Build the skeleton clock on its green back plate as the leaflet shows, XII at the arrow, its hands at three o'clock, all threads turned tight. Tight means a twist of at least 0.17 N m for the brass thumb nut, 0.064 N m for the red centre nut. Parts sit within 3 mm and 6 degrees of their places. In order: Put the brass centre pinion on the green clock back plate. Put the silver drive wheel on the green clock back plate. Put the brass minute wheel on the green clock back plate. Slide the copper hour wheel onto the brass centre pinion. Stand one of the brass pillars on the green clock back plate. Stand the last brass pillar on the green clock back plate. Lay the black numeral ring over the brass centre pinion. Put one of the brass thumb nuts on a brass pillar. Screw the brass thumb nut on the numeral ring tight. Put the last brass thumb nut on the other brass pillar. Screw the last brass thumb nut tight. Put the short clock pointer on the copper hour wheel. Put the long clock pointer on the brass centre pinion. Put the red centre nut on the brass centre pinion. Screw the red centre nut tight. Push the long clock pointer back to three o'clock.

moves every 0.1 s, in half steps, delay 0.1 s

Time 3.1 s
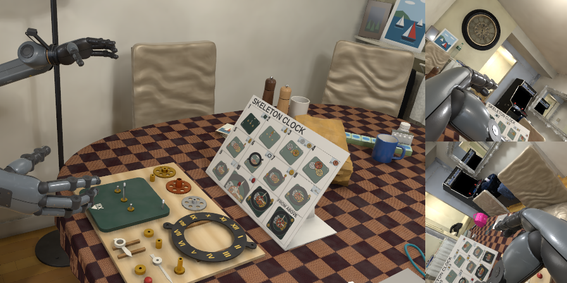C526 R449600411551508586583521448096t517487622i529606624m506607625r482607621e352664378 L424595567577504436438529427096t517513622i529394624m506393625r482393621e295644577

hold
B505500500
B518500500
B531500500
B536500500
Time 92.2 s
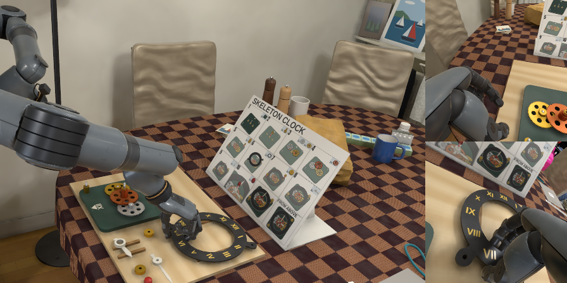C526 R497677473496600503599503516031t517522624i526571624m506569625r487540567e449578398 L420646522545585471462489408013t516474623i525433625m506457574r487460567e351584589

Rt502527492i499488498m500488495r500500497
Rt504536486i499484496m500483492
Rt504533487r500500497
Rt504533487i499484495m500482492r500500497
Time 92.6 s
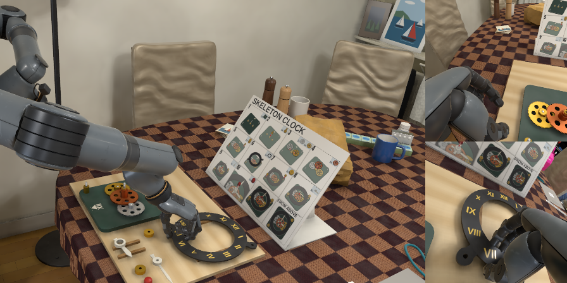C526 R497677473496600503599503516026t516527623i526569624m506568625r487540564e449578398 L420646522545585471462489408013t516474623i525433625m506457574r487460567e351584589

Rr500500497
Rr500500497
R500500500
R500498500m500482493r500500497
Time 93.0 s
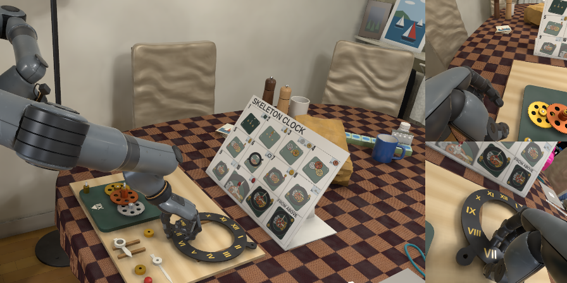C526 R497677473496600503599503516026t516527623i526569624m506568624r487540561e449578398 L420646522545585471462489408013t516474623i525433625m506457574r487460567e351584589

R500494500
R500490500
R500488500t505533487r500501499
R498486501
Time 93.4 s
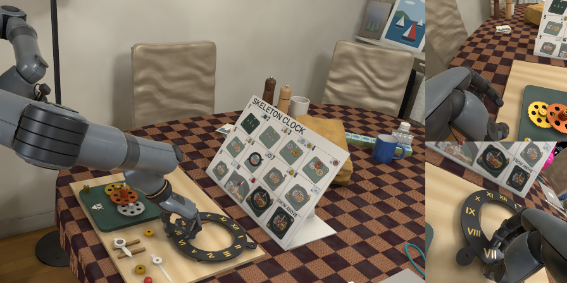C526 R497676473496600503599504516026t516527623i526569624m506568625r487540558e449578398 L420646522545585471462489408013t516474623i525433625m506457574r487460567e351584589

R498484501501500497500
R500482500501500495500r500501499
R500478500501500495500
R500476500501500495500
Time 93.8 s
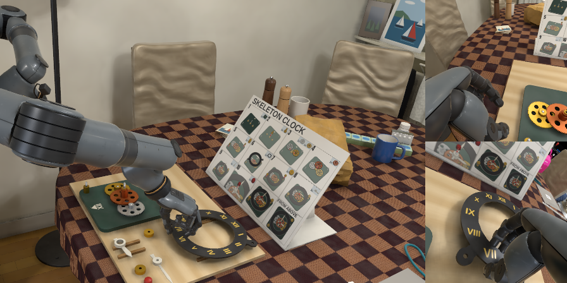C526 R497673473498600503599502516026t516527623i526569624m506568625r487542557e448576397 L420646522545585471462489408013t516474623i525433625m506457574r487460567e351584589

R499480503501500495500
R498484501501500495500
R498490501500500496500
R500494500
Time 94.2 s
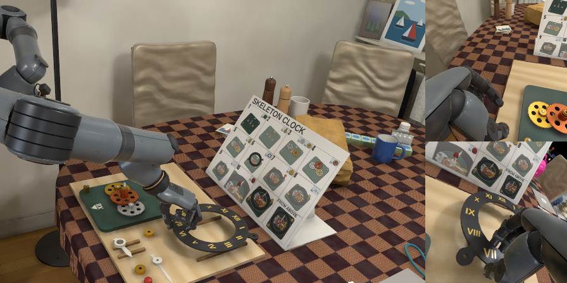C526 R497669473501600504599498516026t516527623i526569624m506568625r487542557e447574395 L420646522545585471462489408013t516474623i525433625m506457574r487460567e351584589

hold
hold
hold
R498496501502504499500
R498494501501508497500
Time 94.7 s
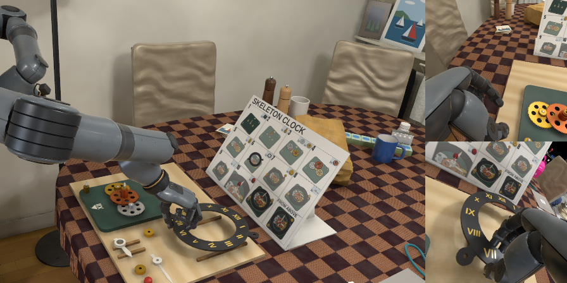C526 R497669473501600504599498516026t516527623i526569624m506568625r487542557e447574395 L420646522545585471462489408013t516474623i525433625m506457574r487460567e351584589

R496490505499516498500
R495486508500524500500
R494484510502530499500e513502518
R494482510499536498500e516504523
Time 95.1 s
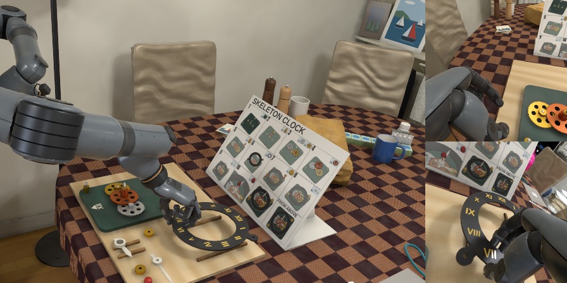C526 R496667474502600504600498501026t516527623i526569624m506568625r487542557e448575397 L420646522545585471462489408013t516474623i525433625m506457574r487460567e351584589

R494482510499538498500e518506531
R493482511499536498500e515508526
R493480511499536498500
R494482510499536498500
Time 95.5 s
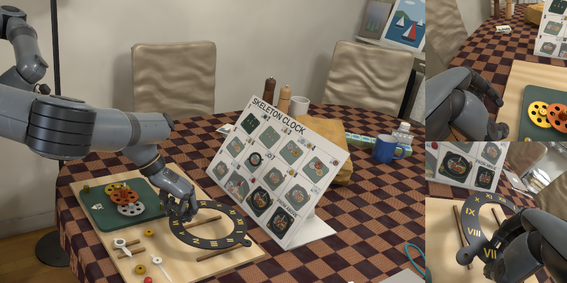C526 R495663477503600503597498474026t516527623i526569624m506568625r487542557e451576402 L420646522545585471462489408013t516474623i525433625m506457574r487460567e351584589

R494482510499536498500
R494482510500536500500
R494482510500538500500
R493480511499538498500
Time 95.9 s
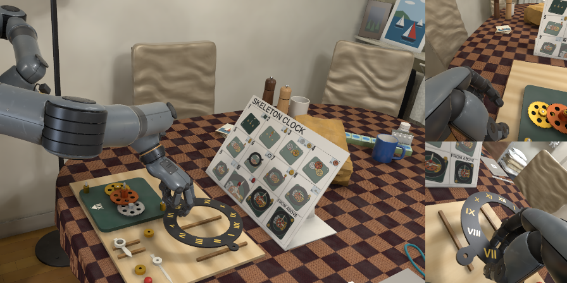C526 R494660479503600502586498449026t516527623i526569624m506568625r487542557e454578408 L420646522545585471462489408013t516474623i525433625m506457574r487460567e351584589

R493482511497536499500
R493486511497536499500
R492488514499536498500
R490490515499536498500
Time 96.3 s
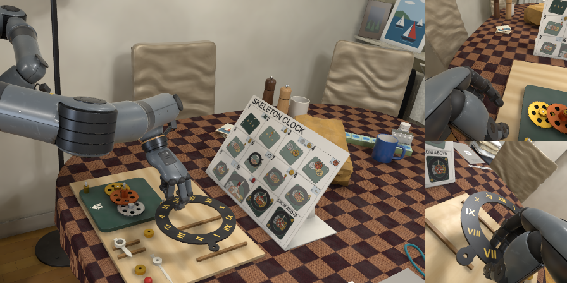C526 R492657481503600500568498427026t516527623i526569624m506568625r487542557e457581416 L420646522545585471462489408013t516474623i525433625m506457574r487460567e351584589

R490494515500536500500
R489498516500536500500
R490500518499536498500e507508544
R490498518499536498500e507500547
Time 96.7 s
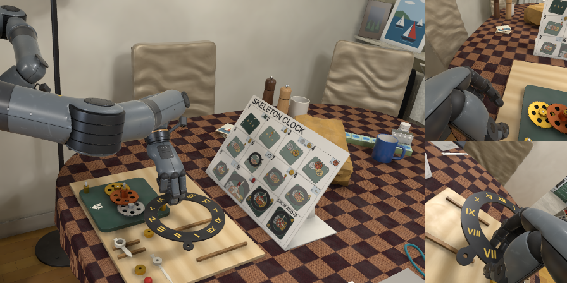C526 R490656484503600499546498411026t516527623i526569624m506568625r487542557e459584423 L420646522545585471462489408013t516474623i525433625m506457574r487460567e351584589

R490498518499536498500e506492545
R490498518500536500500e504496542
R490498515498538501500e503494540
R490498515498538501500e502492538
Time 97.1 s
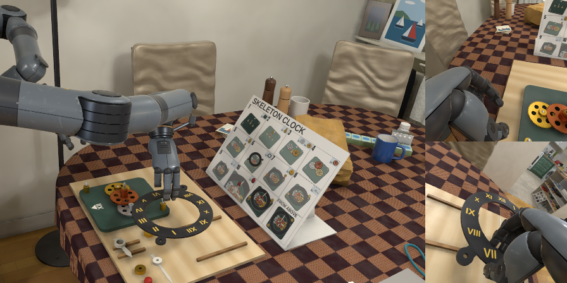C526 R488656488502600498519498402026t516527623i526569624m506568625r487542557e460584432 L420646522545585471462489408013t516474623i525433625m506457574r487460567e351584589

R491498517499536498500e501496537
R490496518499536498500e500496535
R489498516500536500500e498494529
R490498518500536500500e497494527
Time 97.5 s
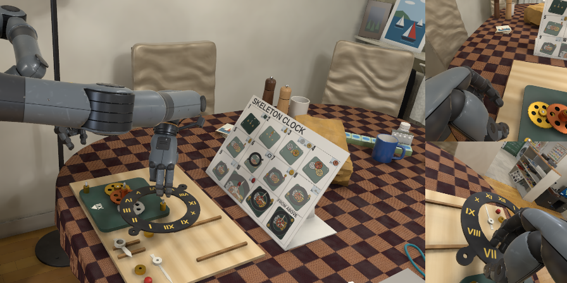C526 R486656492501600497491497400026t516527623i526569624m506568625r487542557e461583440 L420646522545585471462489408013t516474623i525433625m506457574r487460567e351584589

R490500518500536500500i499483495r500501500e497498527
R490500518500536500500e497500523
R491498517500536500500e497498523
R490498515500536500500e498494524
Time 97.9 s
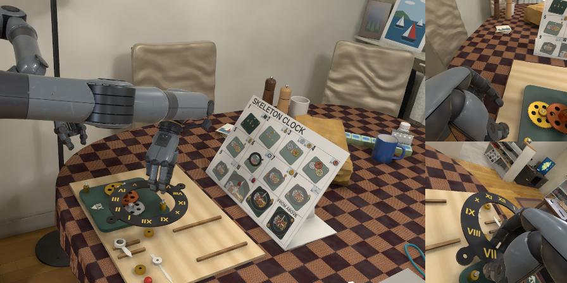C526 R483656496500600496465497407026t516527623i526569624m506568625r486543557e460582446 L420646522545585471462489408013t516474623i525433625m506457574r487460567e351584589

R489498516500536500500e497496518
R489500516500536500500e498504517
R490502515500536500500e499506514
R492504514500536500500
